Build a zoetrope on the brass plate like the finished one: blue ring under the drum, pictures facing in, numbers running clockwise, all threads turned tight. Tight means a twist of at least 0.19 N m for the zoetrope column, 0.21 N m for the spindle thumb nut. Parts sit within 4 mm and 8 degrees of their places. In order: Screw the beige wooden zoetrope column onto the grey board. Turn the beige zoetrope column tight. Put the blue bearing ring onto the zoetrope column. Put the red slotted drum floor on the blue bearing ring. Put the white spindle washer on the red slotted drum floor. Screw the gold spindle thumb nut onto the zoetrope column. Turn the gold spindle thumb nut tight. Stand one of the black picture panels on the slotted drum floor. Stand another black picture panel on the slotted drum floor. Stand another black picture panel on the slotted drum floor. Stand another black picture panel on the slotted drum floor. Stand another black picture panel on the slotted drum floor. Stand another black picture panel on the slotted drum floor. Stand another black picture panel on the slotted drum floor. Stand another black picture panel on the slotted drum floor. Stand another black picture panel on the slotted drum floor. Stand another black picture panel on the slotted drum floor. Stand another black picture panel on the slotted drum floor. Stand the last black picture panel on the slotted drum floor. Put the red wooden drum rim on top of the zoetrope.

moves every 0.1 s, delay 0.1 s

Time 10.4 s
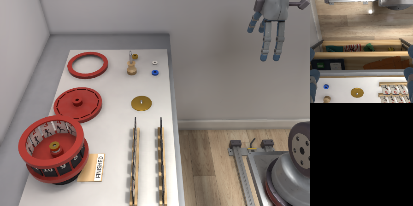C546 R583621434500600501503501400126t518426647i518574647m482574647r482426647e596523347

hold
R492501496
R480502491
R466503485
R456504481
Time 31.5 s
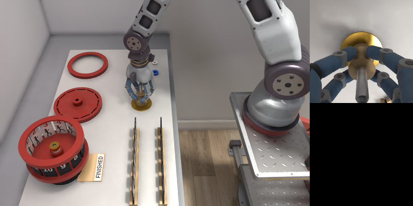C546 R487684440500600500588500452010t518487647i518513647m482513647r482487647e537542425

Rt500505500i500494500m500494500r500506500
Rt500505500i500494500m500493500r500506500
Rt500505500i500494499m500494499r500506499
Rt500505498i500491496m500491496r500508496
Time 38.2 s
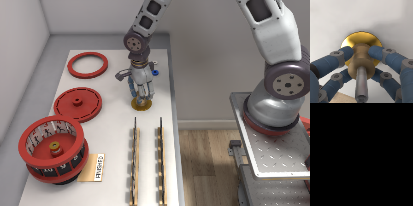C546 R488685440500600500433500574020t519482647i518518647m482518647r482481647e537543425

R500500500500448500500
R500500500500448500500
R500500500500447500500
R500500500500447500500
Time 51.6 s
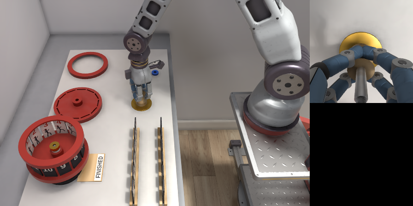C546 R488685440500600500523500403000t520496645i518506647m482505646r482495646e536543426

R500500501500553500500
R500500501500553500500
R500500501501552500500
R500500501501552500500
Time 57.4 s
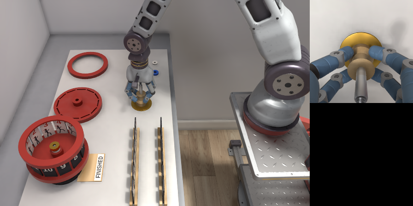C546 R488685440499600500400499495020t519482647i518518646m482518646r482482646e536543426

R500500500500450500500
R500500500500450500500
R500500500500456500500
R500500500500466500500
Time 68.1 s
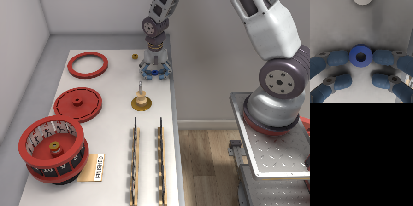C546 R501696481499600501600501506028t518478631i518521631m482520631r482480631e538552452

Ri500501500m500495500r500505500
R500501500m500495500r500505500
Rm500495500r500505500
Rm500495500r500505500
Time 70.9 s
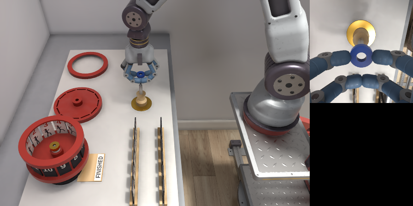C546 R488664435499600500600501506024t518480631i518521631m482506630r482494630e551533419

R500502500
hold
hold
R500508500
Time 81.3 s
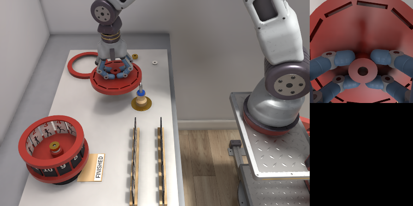C546 R472658439499600500599501515018t519485630i518520632m482512629r482491631e547536420

R543498502500499499500
R525510501
R510514501
R503508500
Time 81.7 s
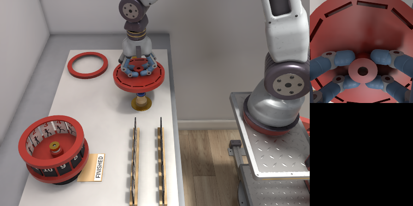C546 R488659440499600500599501517018t519485630i518520632m482512629r482491631e554532420

R500501500
hold
Ri500484491m500492496r500513493
R500503499501498501500
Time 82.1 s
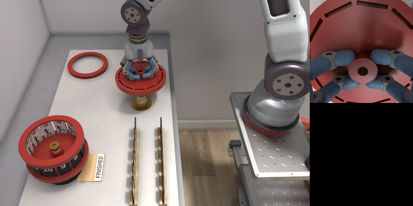C546 R488660440500600500599500517018t519485630i518520632m482512629r482491631e553532420

R499511497504494503500
R499515497505493503500
R499513499
R500510500
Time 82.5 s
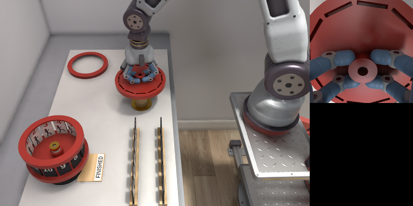C546 R487665439496600505597502524018t519485630i518519632m482512629r482491631e551533420

R500509500
R500506500
hold
hold
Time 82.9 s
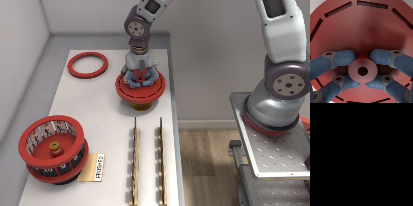C546 R487669439496600505597502524018t519485630i518519632m482512629r482491631e549535420

hold
R500509500t500506496i500486492m500494497r500511494
R500518500t500505497i500487493m500496498r500510495
R500518500t500504497i500488494m500497498r500509495
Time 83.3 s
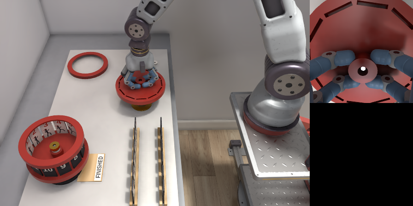C546 R487673439496600505597502524018t519485630i518519632m482512629r482491631e546536421

R500511500i500489494r500508495
Rt500503498m500498499r500507496
R500501500i500490495
Rm500499499
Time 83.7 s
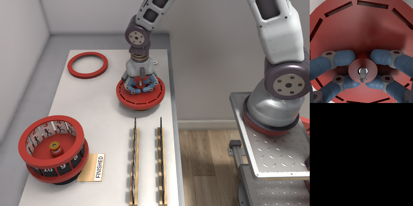C546 R487676439496600505597502524018t519485630i518520632m482512629r482491631e544538422

Rr500506497
R500500500t500502499i500493497r500505498
Rt500501500i500497499m500499500r500502500
Rt500499500i500501500m500501500r500499500
hold
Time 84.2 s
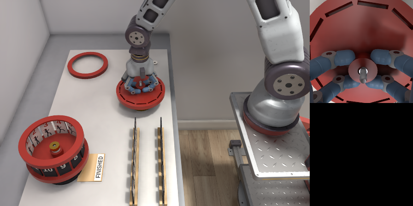C546 R487676439496600505597503524019t519485631i518520632m482512630r482491632e544538422

Rt500499500i500501500r500498500
Rt500498500i500501500m500502500
Rt500496500i500503500m500504500r500496500
Rt500493500i500507499m500509500r500492499
Rt500491501i500510498m500514500r500486499
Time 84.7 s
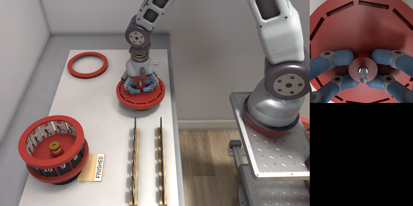C546 R487676439496600505597503524025t519481631i518523632m482515630r482488632e544538422

Ri500508498r500487499
Ri500503499m500506501
Rt499499499i500498500m500501501
hold
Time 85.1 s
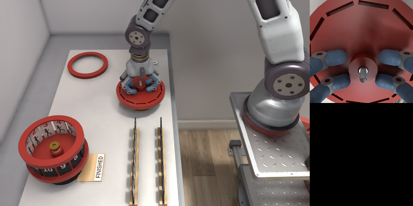C546 R487676439496600505597503524041t519474631i518531630m482527630r482475630e544538422

Ri500496500
R500498500
R500487500
R501475503
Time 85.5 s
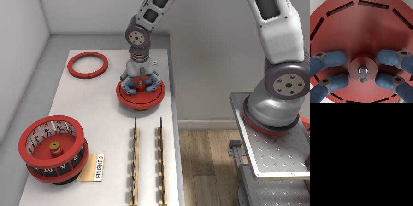C546 R487675439496600505597502524037t518474630i518527631m482526631r482474630e545537421

R505472516
R508479532499500499500
R510494543
R511508548499501499500
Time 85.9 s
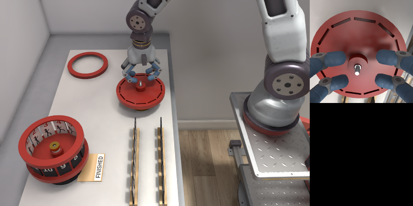C546 R489665449496600504597502524037t518474630i518526631m482526631r482474630e552534425

R512514550499501499500
R512514550499500499500
R512515550499500499500
R512515550499500499500
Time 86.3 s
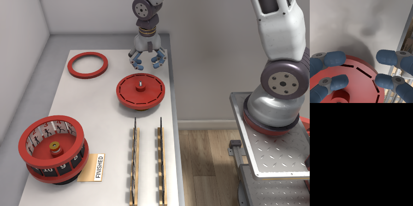C546 R495671470498600502597501523037t518474630i518526631m482526631r482474630e549539438

R512515550
R511516549500500499500
R510523543
R508530534499501500500
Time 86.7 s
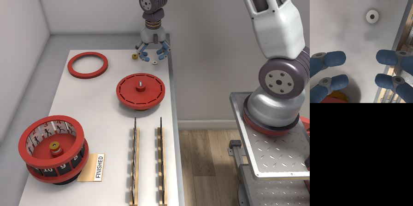C546 R500678491499600501597501523037t518474630i518526631m482526631r482474630e547546452

R504530519
R502526506
R500515500
hold
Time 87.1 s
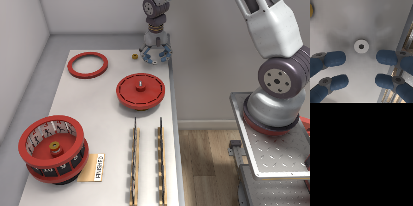C546 R501690498499600499597501522037t518474630i518526631m482526631r482474630e543553459

hold
hold
R500508500
R500515500
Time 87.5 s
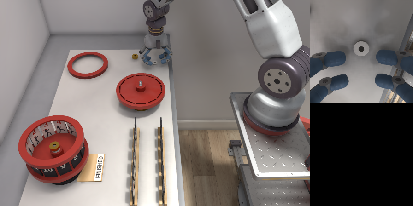C546 R501691498499600500598501522037t518474630i518526631m482526631r482474630e543553459

R500516500
R500511501501499500500
R500507501
hold
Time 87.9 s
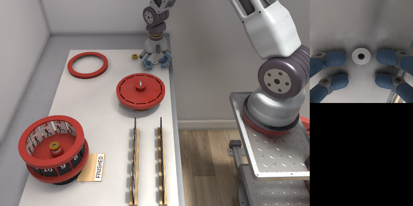C546 R501696499499600500597500523036t518474630i518526630m482526630r482474630e540556461

hold
Rt500503500i500497500m500497500r500503500
Rt500504500i500495500m500495500r500505500
hold
Rt500503500i500495500m500495500r500505500
Rt500503500i500495500m500495500r500505500
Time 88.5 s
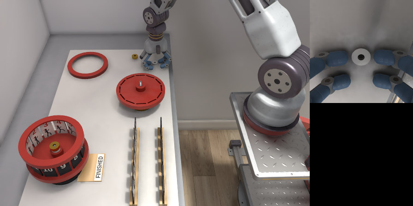C546 R501696499499600500597500523029t518477630i518522630m482522630r482478630e540556461

Ri500495500m500495500r500505500
Rt500503500i500495500m500495500r500505500
Rt500503500i500495500m500495500r500505500
Rt500504500i500495500m500495500r500505500
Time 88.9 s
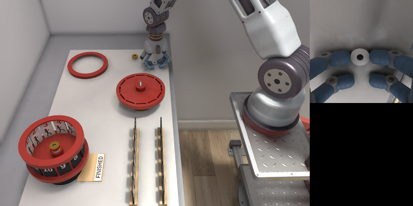C546 R501696499499600500597501523020t518480630i518517630m482516630r482484630e540556461

Rt500499500i500501500m500495500r500505500
Rm500495500r500505500
Rm500495500r500505500
Rm500495500r500505500
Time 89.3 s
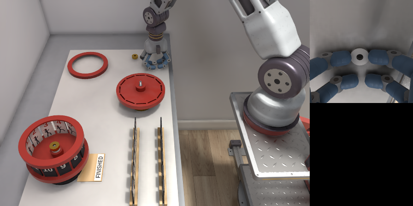C546 R501696499499600501597501523021t518480631i518517631m482511630r482490630e540556461

Rm500495500r500505500
Rt500503500i500499500m500499500r500501500
Rt500505499i500495498m500497498r500503498
Rt500507498i500493497m500495497r500505497
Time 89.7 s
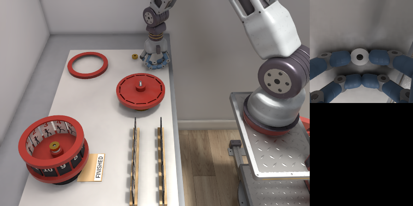C546 R501696499499600500597501523020t518481631i518517631m482507631r482493631e540556461

hold
R500498500
R500494500
R500488499i500493498
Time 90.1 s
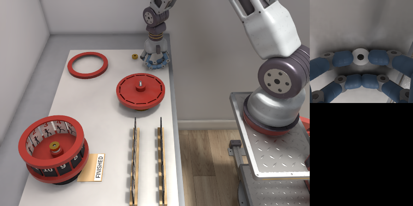C546 R501696499499600501597501523016t518483630i518516630m482506630r482494630e541556461

R499480497
R498473489
R495468477
R492469464
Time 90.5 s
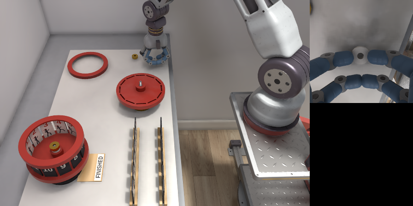C546 R501686495499600501597501523016t518483631i518515631m482506630r482494630e545548454

R491474456
R491479452
R490480451
R490480451
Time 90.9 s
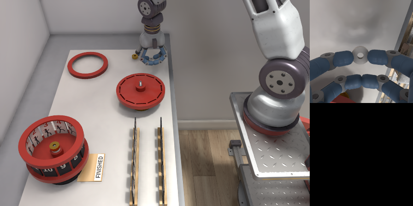C546 R497675476499600501597501523016t518483631i518515631m482506630r482494630e548540439

R490480452
R491480452
R490480451
R490481451
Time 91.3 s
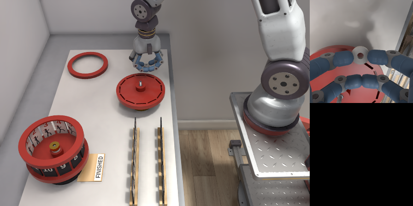C546 R493667455499600501597501523016t518483631i518515631m482506630r482494630e552534426

R490482452
R492491462
R495506477
R498513491
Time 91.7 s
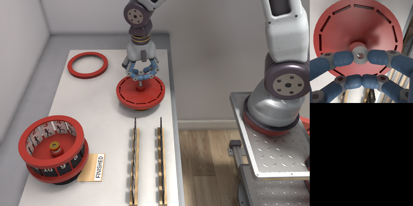C546 R489661437499600501597501523016t518483631i518515631m482506630r482494630e553532419

hold
R500501500
hold
hold
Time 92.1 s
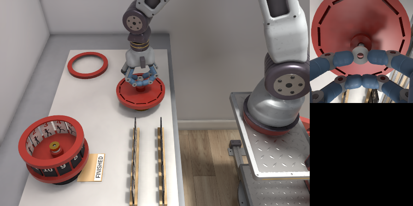C546 R489664435499600500597501523016t518483631i518515631m482506630r482494630e552533419

R501503500506500500500
R501506500512500501500
R500506499510500501500
R500506500
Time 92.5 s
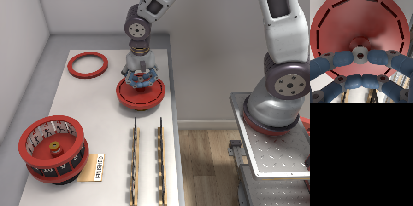C546 R489666436498599512597499523016t518483631i518515631m482506630r482494630e551533416

R500507500
R500506500
R500504500
hold
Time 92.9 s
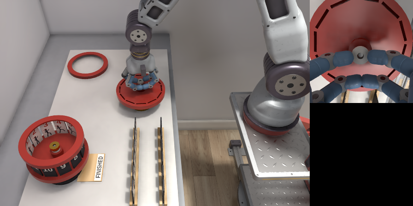C546 R489668436499599512597499523016t518483631i518515631m482506630r482494630e549534417

hold
hold
R500503500
R500506500
R500507500
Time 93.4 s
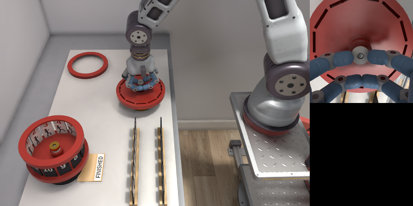C546 R489670436499599512597499523016t518483631i518515631m482506630r482494630e548534417

R500506500
hold
hold
R500500500
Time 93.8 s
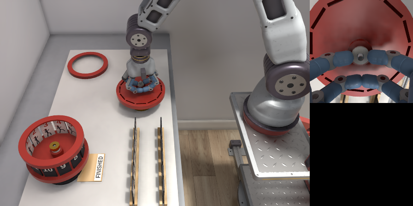C546 R489671436499599512597499523016t518483631i518515631m482506630r482494630e547535417

hold
Rt500503499i500495497m500497498r500503498
Rt500501499i500498499m500499499r500501499
Rt500499500i500501500m500501500r500499500
hold
Rt500499500i500502500m500501500r500499500
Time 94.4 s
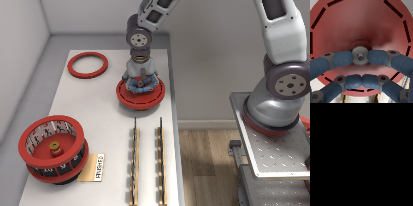C546 R489671436499599512597499523016t518483631i518515631m482507630r482493630e547535417

Rt500497500i500503500m500505500r500495500
Rt500495500i500506500m500511500r500488500
Rt500492500i500509500m500514501r500486501
Rt500495500i500507500r500489501
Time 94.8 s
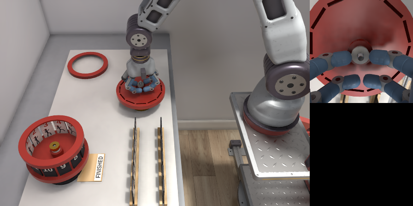C546 R489671436499599512597499523025t518479631i518520631m482514630r482486630e547535417

Rt500499500i500503500
Ri500499500m500503500r500497500
hold
R500498500500499500500
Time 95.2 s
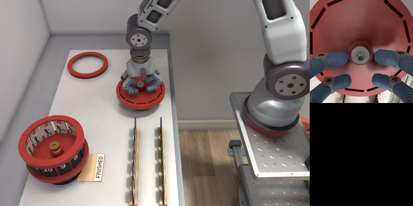C546 R489671436499599512597499523031t518476631i518524631m482522631r482477631e547535417

R500487502500496500500
R499476505500491500500
R498477513499477500500
R497486520499463500500
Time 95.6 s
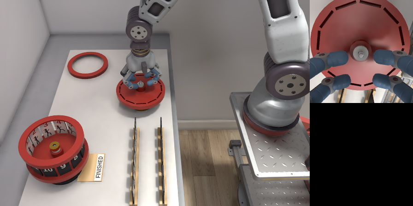C546 R488664438496599511592499540030t518477631i518523631m482523631r482477631e553532417

R497495524499456500500
R497501524499455499500
R497505524499455499500
R497505524499455499500
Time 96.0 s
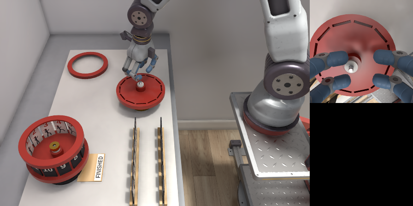C546 R487663448491599506549499587030t518477631i518523631m482523631r482477631e553533423

R497505524500454499500
R497506524500453499500
R496506525500453499500
R496506527500451499500
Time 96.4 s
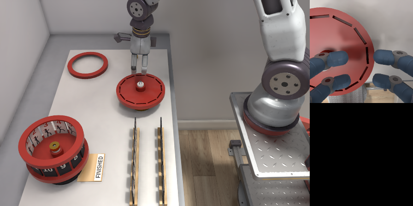C546 R485666459491600499482499598030t518477631i518523631m482523631r482477631e550536430

R496506527500449499500
R496506527500448499500
R496506527501448499500
R495507527501448499500
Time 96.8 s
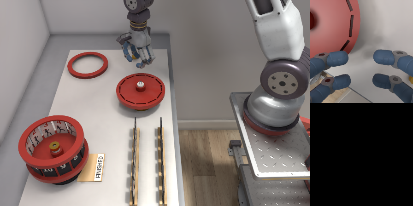C546 R484668471496600494419500559030t518477631i518523631m482523631r482477631e545541439

R495507527501448499500
R496506527501448500500
R496506527502448500500
R496506527502448501500
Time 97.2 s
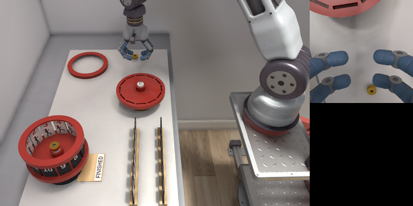C546 R482671482501600495401500486030t518477631i518523631m482523631r482477631e541547445

R496507526501448501500
R496506526501448501500
R495507527501448501500
R496506527501448501500
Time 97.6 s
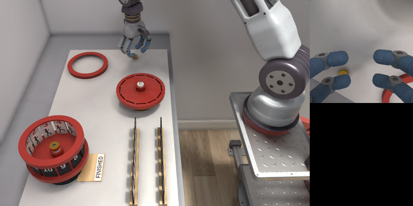C546 R480674494502600498439499420030t518477631i518523631m482523631r482477631e538552452

R496506527501448501500
R496506526501448502500
R496508526501449502500
R497516526500451502500
